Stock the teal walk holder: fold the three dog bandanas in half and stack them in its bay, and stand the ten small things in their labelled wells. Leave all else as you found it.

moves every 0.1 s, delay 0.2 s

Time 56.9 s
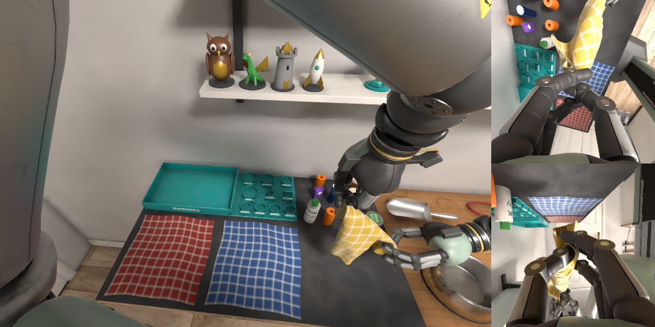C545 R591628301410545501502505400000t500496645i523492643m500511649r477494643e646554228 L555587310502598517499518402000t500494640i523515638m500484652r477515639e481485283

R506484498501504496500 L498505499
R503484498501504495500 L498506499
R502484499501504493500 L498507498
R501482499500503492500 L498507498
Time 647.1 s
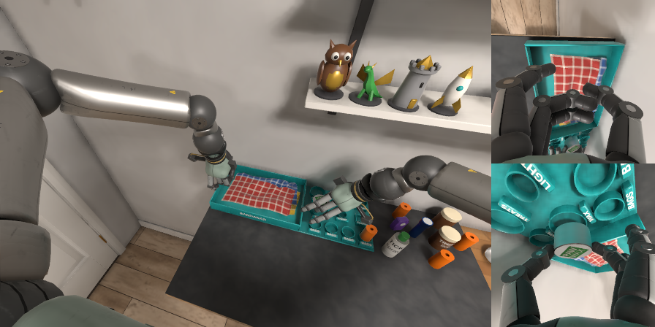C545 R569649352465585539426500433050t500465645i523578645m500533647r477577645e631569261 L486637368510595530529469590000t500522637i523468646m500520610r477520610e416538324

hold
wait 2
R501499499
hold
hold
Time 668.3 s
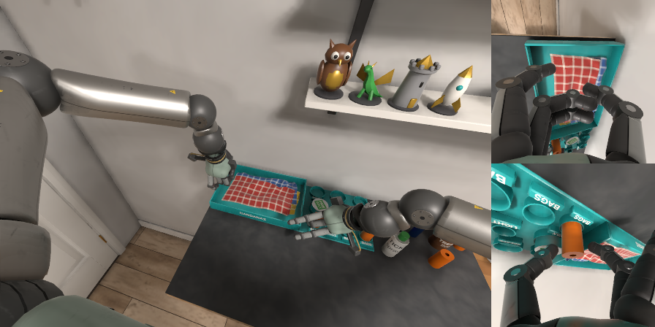C545 R563650338477582552409500459042t500469645i523602629m500529647r477602629e636574253 L486636368510595530529469590000t500522637i523468646m500520610r477520610e416538325

R504475495498501499500
R516476488497502498500
R529479480495503498500
R539483476494503498500
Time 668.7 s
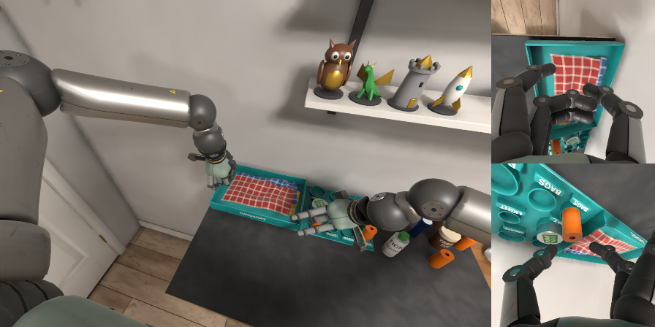C545 R564642337477583552409500459046t500467645i523602629m500531647r477602629e637569252 L486636368510595530529469590000t500522637i523468646m500520610r477520610e416538325

R543487475494503498500
R543490478494503498500e511485473
R541493481494503498500
R541494483494504498500
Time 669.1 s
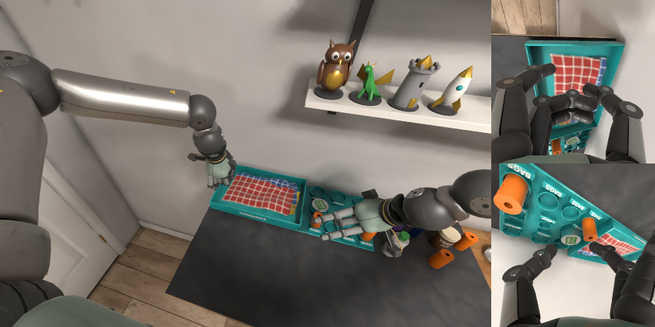C545 R577635329481586547407500463046t500467645i523602629m500531647r477602629e643563241 L487636368510595530529469590000t500522637i523468646m500520610r477520610e416538325

R542494482493504497500
R542495482493503497500
R543496483494503498500
R541498485494503498500
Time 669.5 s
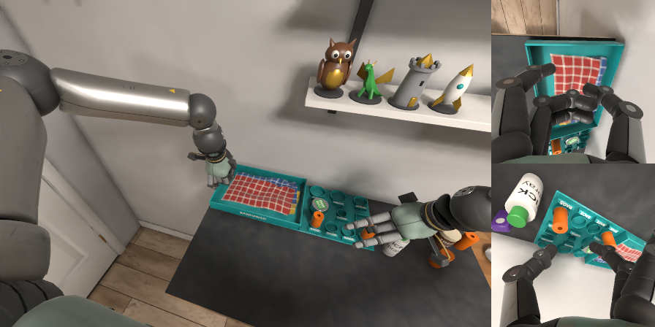C545 R598631320487591538405500468046t500467645i523602629m500531647r477602629e646558230 L486636368510595530529469590000t500522637i523468646m500520610r477520610e415538325

R542498486494504498500
R543501488495503498500
R545504490496503498500e501496491
R545509491497503499500
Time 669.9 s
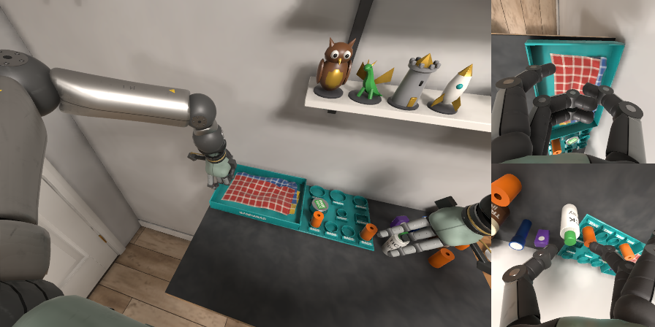C545 R617630313491595530404499473046t500467645i523602629m500531647r477602629e648557222 L486636369510595530529469590000t500522637i523468646m500520610r477520610e415538325

R543511494497503499500
R534515495497502498500
R523516498498501498500
R514516499498501499500
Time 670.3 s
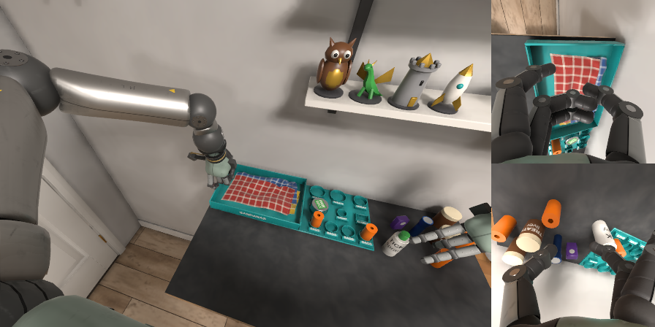C545 R637634309493596525403499477046t500467645i523602629m500531647r477602629e648557218 L486635369510595530529469590000t500522637i523468646m500520610r477520610e415538325

R507514499
R503509499
hold
hold
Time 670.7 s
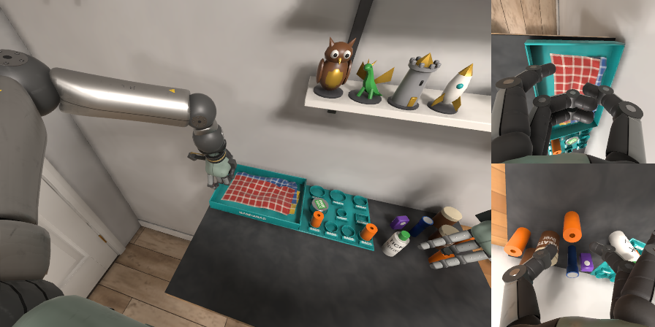C545 R645641309494597522402499478046t500467645i523602629m500531647r477602629e648558220 L486636368510595530529469590000t500522637i523468646m500520610r477520610e415538325

hold
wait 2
R498498500
hold
hold
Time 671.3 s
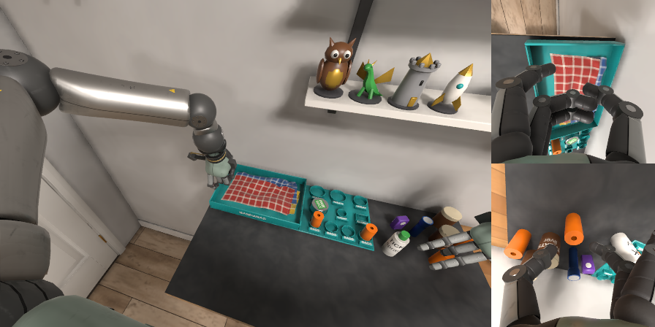C545 R645642309495597523402500478046t500467645i523602629m500531647r477602629e648559220 L486635368510595530529469590000t500522637i523468646m500520610r477520610e415538325

hold
R498501499
R498503499
R499505499
R499506499
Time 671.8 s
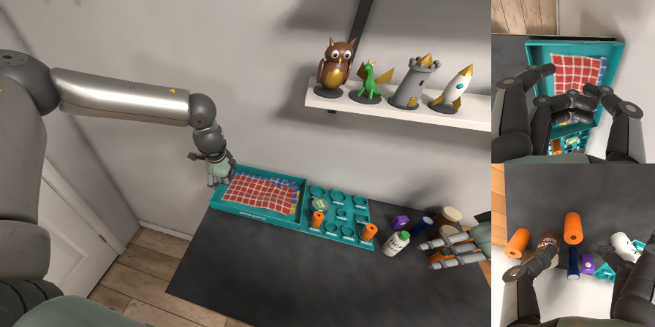C545 R645642309495597523402500478046t500467645i523602629m500531647r477602629e648559220 L486635368510595530529469590000t500522637i523468646m500520610r477520610e415538325

R498508499499500500500
R498510499
R499509499
R499508499
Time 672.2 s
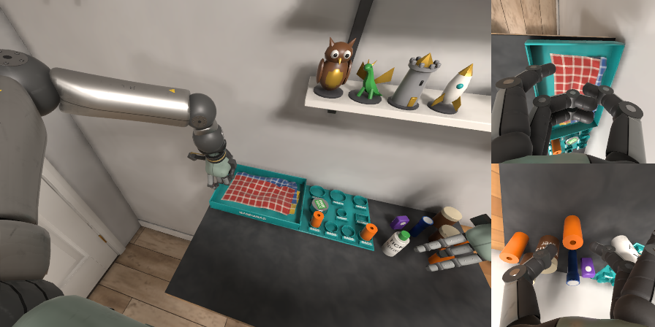C545 R645646309495597522402500479046t500467645i523602629m500531647r477602629e648560221 L486635368510595530529469590000t500522637i523468646m500520610r477520610e415538325

R498505499
R498503499
R499501499
hold
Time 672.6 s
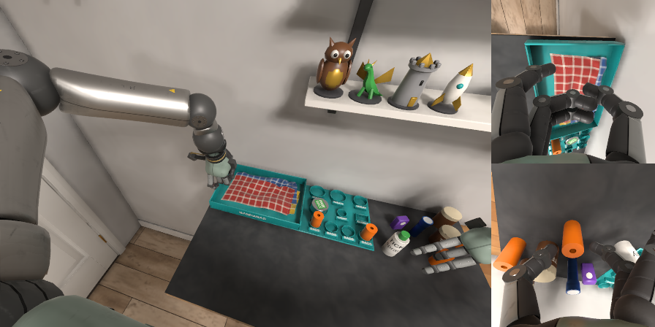C545 R644650309495598522402500479046t500467645i523602629m500531647r477602629e648561221 L486636368510595530529469590000t500522637i523468646m500520610r477520610e415538325

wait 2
Rt500504500m500497500
Rt500505500m500495500
Rt500505500
Rt500505500m500495500
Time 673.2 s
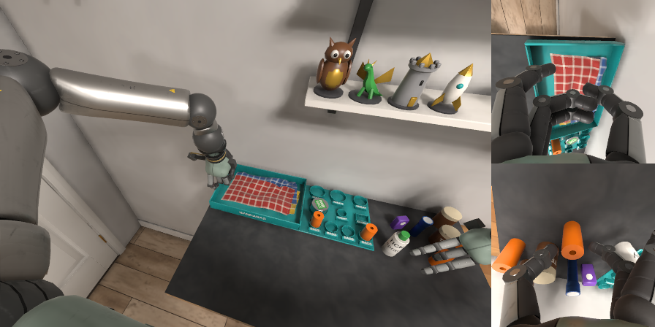C545 R644650309495597522402500478044t500469645i523602629m500530647r477602629e648561221 L486635368510595530529469590000t500522637i523468646m500520610r477520610e415538325

Rt500505500m500495500
Rt500505500m500495500
Rt500505500m500495500
Rt500505500m500495500
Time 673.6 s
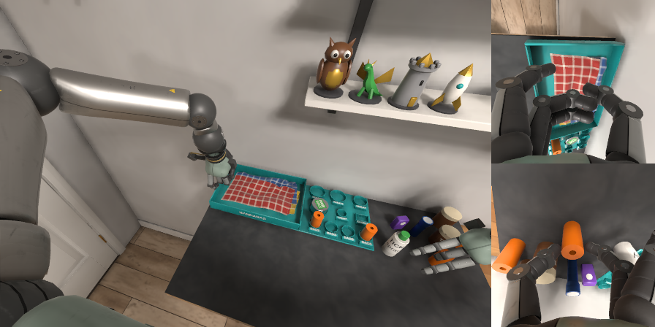C545 R644650309495597522402500478032t500474645i523602629m500524647r477602629e648561221 L486636368510595530529469590000t500522637i523468646m500520610r477520610e415538325

Rt500502499m500497499
Rt500504498i500498501m500492497r500497503
Rt500507497i500495504m500487495r500494505
Rt500508498i500494505
Rt500509497i500494505m500488496r500494505
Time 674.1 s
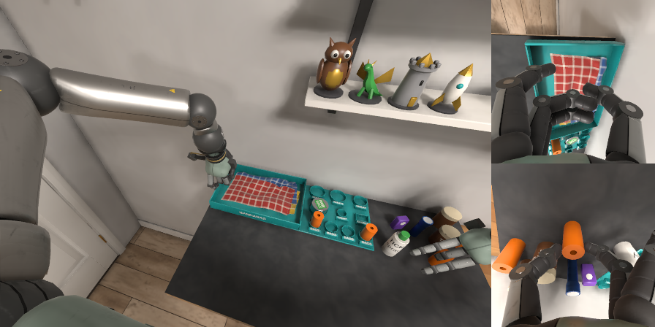C545 R644650309495597522402500478028t500476645i523602630m500522647r477602629e648561221 L486635368510595530529469590000t500522637i523468646m500520610r477520610e415538325

Ri500494505r500494505
Rt500508498i500493505r500493505
Ri500493505r500493505
Ri500494504
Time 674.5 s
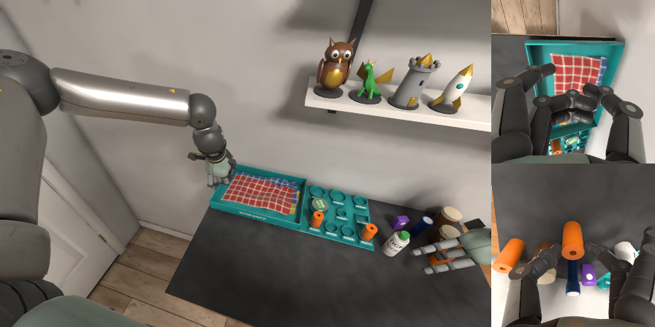C545 R644650309495597522402500478026t500477644i523595636m500521646r477595635e648561221 L486636368510595530529469590000t500522637i523468646m500520610r477520610e415538325

R498496499i500494503r500495503
R498490497
R496484494501500499500i500496502
R493481492i500495503r500497501
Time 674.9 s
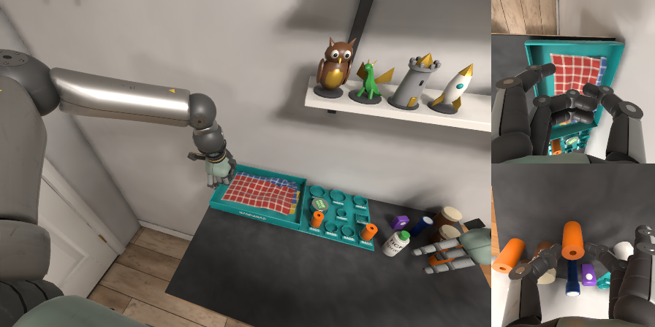C545 R644650308495598522402499478026t500477645i523588640m500521646r477589640e648561221 L486636368510595530529469590000t500522637i523468646m500520610r477520610e415538325

R486482489500499500500i500494503r500497501
R476485486500497500500i500496502r500497502
R467488486500496500500r500495502
R460490488500496500500i500498501r500496502
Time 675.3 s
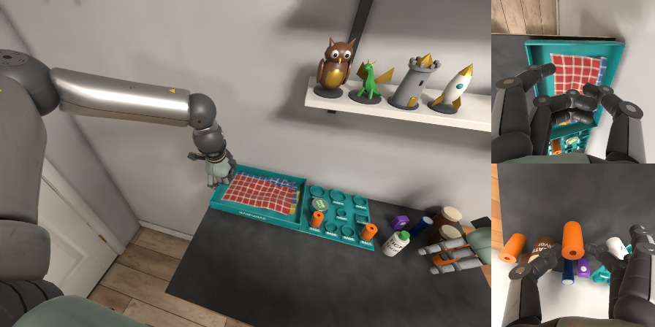C545 R641643305495597522403500478026t500477645i523581644m500521646r477584643e648559217 L486635368510595530529469590000t500522637i523468646m500520610r477520610e415538325

R457491492500497500500r500498501e500497505
R460493498499497500500r500498501e499495513
R462494505499496500500
R463496509500496500500
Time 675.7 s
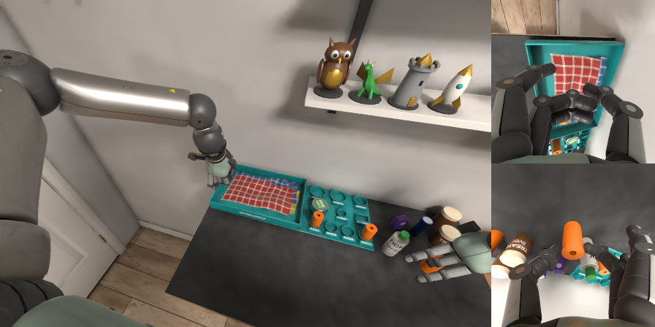C545 R625639301495597522404501473026t500477645i523579645m500521646r477580645e648559215 L486636369510595530529469590000t500522637i523468646m500520610r477520610e415538325

R464495512500496501500
R463496512500496501500
R463497512500496500500
R464497513500496500500e492493533
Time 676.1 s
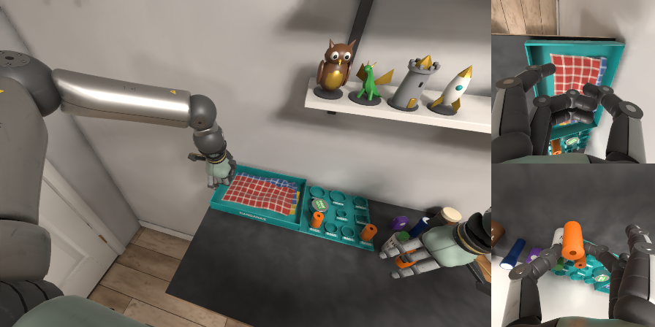C545 R609637304493597522406501467026t500477645i523578645m500521646r477578645e647558225 L486636369510595530529469590000t500522637i523468646m500520610r477520610e416538325

R464498515500497500500e490490536
R466499518500497500500e487494537
R467501522e484498539
R469502526500498500500e482493539
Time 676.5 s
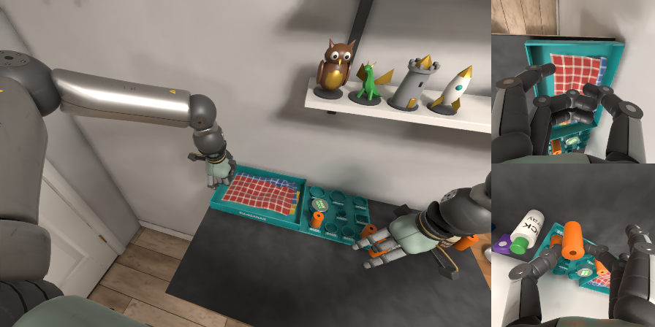C545 R595636310492597521407501462026t500477645i523578645m500521646r477578645e644556239 L486636368510595530529469590000t500522637i523468646m500520610r477520610e416538325

R474503527500498500500e481492536
R479503527501498500500e482496530
R485506525501498500500
R491511523500498500500
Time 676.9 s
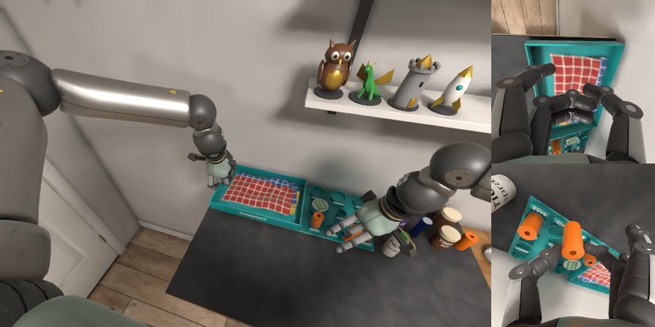C545 R580638322491598520409500459026t500477645i523578645m500521646r477578645e636554256 L487637368510595530529469590000t500522637i523468646m500520610r477520610e416538325

R496511520
R499511514501499500500
R500507508501499500500
R500502503
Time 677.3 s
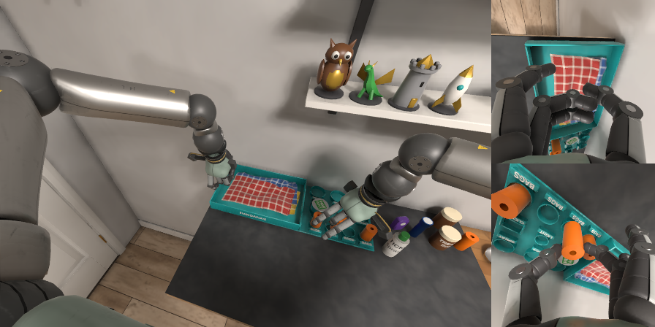C545 R575642332491598520410500457026t500477645i523578645m500521646r477578645e630555265 L487636368510595530529469590000t500522637i523468646m500520610r477520610e416538324

hold
hold
hold
hold
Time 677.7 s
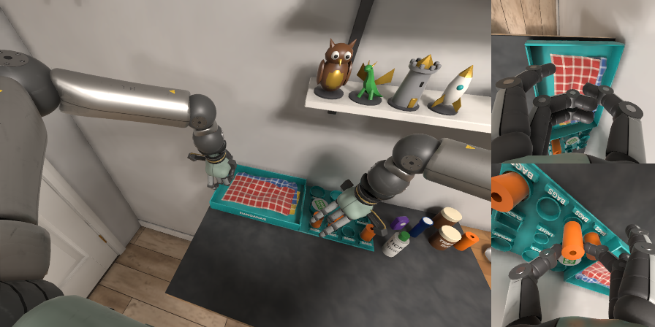C545 R575644335491597520410501456026t500477645i523578645m500521646r477578645e628556266 L486636368510595530529469590000t500522637i523468646m500520610r477520610e416538324

R501500498
hold
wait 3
R500501499
R500502499
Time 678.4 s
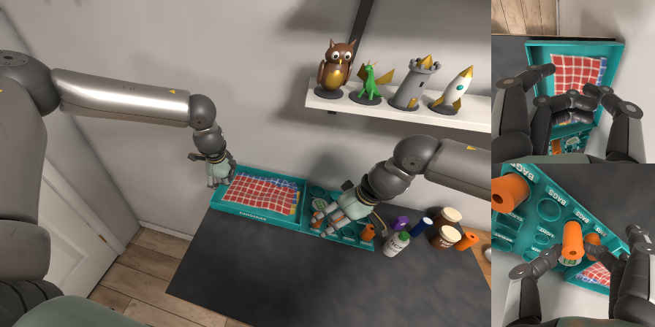C545 R575644335491597521410501456026t500477645i523578645m500521646r477578645e629556266 L486636368510595530529469590000t500522637i523468646m500520610r477520610e416538324

R500503499
R500503498
R500503498
R500503499
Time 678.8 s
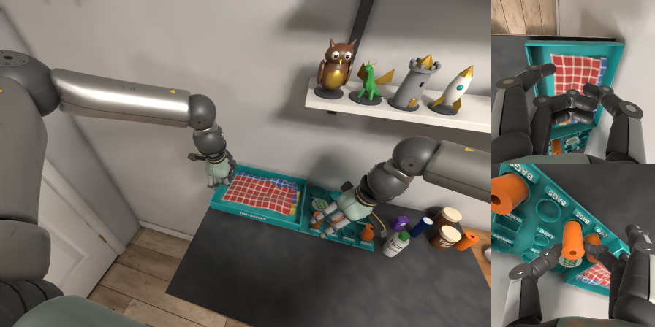C545 R576645335491597521410501456026t500477645i523578645m500521646r477578645e629557266 L486636368510595530529469590000t500522637i523468646m500520610r477520610e416538324

R500504499
R500504499
R500503499
R500503499
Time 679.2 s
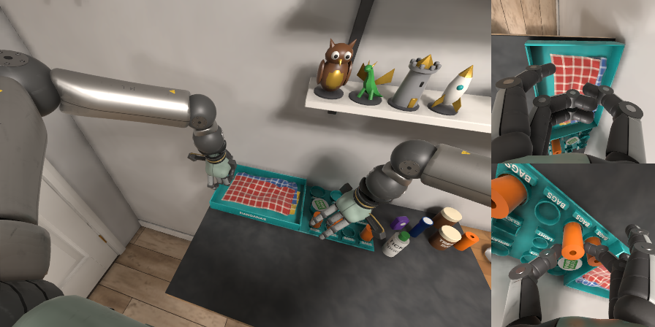C545 R576647335491597521410501456026t500477645i523578645m500521646r477578645e629558266 L487636368510595530529469590000t500522637i523468646m500520610r477520610e416538324

R500502499
R500501499
R499501499
R499501499
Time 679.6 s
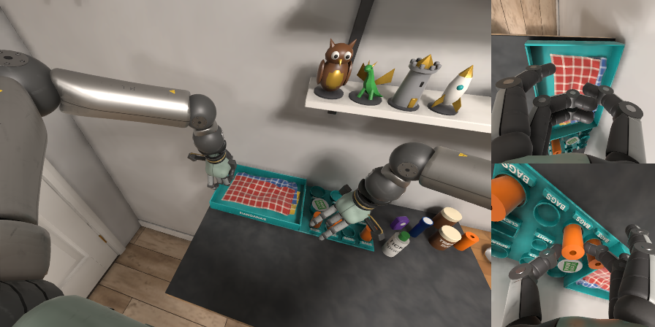C545 R576649335491597521410501456026t500477645i523578645m500521646r477578645e628559266 L486636368510595530529469590000t500522637i523468646m500520610r477520610e416538324

R500501499
hold
R500501498
hold
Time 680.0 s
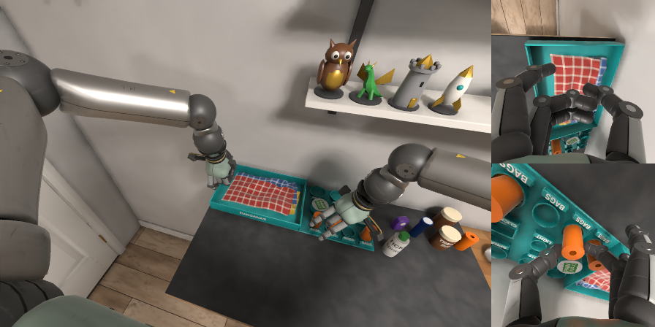C545 R575650335491597521410501456026t500477645i523578645m500521646r477578645e628559266 L486636368510595530529469590000t500522637i523468646m500520610r477520610e416538324

R500499499
hold
hold
hold
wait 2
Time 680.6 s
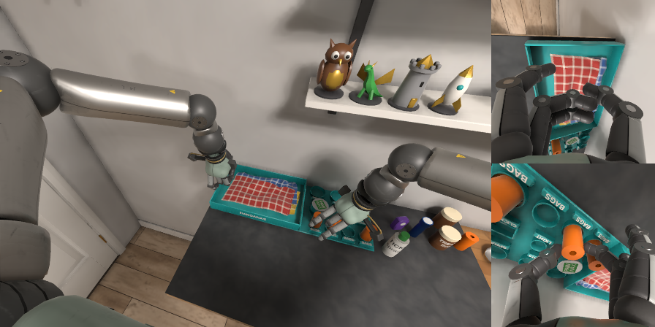C545 R575649335491597521410501456027t500477645i523578645m500521646r477578645e628559266 L487636368510595530529469590000t500522637i523468646m500520610r477520610e416538324

Rm500490497
Rt500504499m500495499
Rt500499500m500500501
Rm500501500
R500500498t500499500
Rt500499500m500501499
Rt500498500m500502500
R500499499t500493500i500504498m500506500r500504498
Ri500514492r500514492
Rt500495500i500519489r500516491
Rt500498500i500516489r500515490
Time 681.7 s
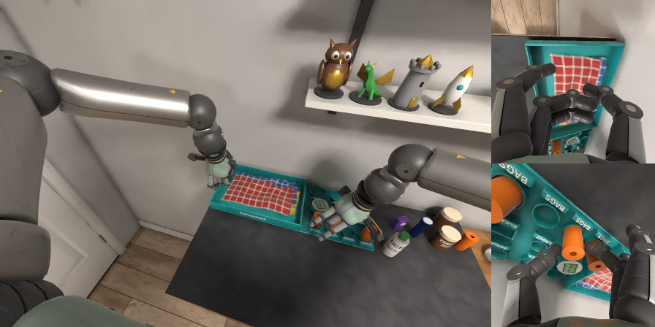C545 R575650335491597521410501456036t500472645i523580645m500526646r477580645e628559266 L486636368510595530529469590000t500522637i523468646m500520610r477520610e416538324

Ri500512491r500512491
Ri500507494r500509493
Ri500505496
Rr500503497
